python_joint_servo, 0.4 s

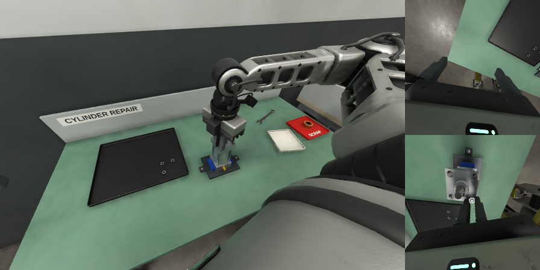R joints 106 69 -105 135 -86 86 -32, 312 -239 157, 0 0 -100, -99 -13 0, 12. L joints -32 133 36 112 123 -75 42, 395 257 253, 0 0 -100, 0 -100 0, 110. Torso joints 452. Base. Head -33 45. Camera 108 -44 477, 59 -39 -71, -54 -84 0
right.servo_j([1.843, 1.198, -1.826, 2.351, -1.501, 1.500, -0.566])
right.gripper.move(0.012)
left.servo_j([-0.552, 2.322, 0.634, 1.947, 2.140, -1.304, 0.732])
left.gripper.move(0.110)
torso.move(0.452)
base.move(0.000, 0.000, 0.000)
head.move(-0.575, 0.784)

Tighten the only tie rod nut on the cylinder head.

right.servo_j([1.875, 1.189, -1.856, 2.340, -1.491, 1.490, 0.018])
right.gripper.move(0.000)
left.servo_j([-0.550, 2.321, 0.635, 1.945, 2.143, -1.307, 0.730])
torso.move(0.450)
head.move(-0.573, 0.784)
